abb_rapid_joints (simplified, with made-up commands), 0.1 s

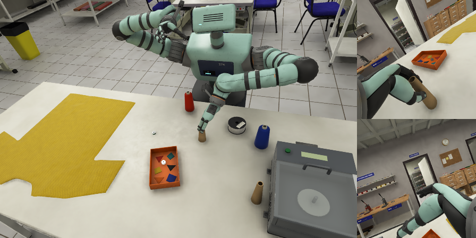R joints 149 83 -70 130 -143 86 -59, 483 -80 1240, 59 76 -27, 80 -54 26, 81, tips 13 -10 103, 18 89 104, 3 90 105. L joints 122 61 -89 122 -144 72 -95, 562 27 888, 11 -31 -94, -99 4 -12, 18, tips 13 -24 104, 20 -53 105, 5 -55 105. Torso joints 91. Camera 1198 223 1563, -67 -31 -68, -33 94 -11
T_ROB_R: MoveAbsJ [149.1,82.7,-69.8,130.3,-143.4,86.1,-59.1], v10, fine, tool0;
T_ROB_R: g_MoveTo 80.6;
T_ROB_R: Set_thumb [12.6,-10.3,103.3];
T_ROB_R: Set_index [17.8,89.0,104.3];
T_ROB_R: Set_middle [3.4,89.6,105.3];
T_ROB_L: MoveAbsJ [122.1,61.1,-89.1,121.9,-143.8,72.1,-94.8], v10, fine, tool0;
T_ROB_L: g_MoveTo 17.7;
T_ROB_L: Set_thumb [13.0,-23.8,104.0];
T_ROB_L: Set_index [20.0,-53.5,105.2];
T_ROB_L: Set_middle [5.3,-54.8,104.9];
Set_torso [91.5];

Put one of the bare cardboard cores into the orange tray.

T_ROB_L: MoveAbsJ [122.6,61.3,-88.9,121.8,-143.0,72.3,-95.3], v20, fine, tool0;
T_ROB_L: g_MoveTo 2.7;
T_ROB_L: Set_thumb [13.8,-33.9,101.2];
T_ROB_L: Set_index [19.1,-48.9,103.3];
T_ROB_L: Set_middle [5.1,-49.9,103.2];
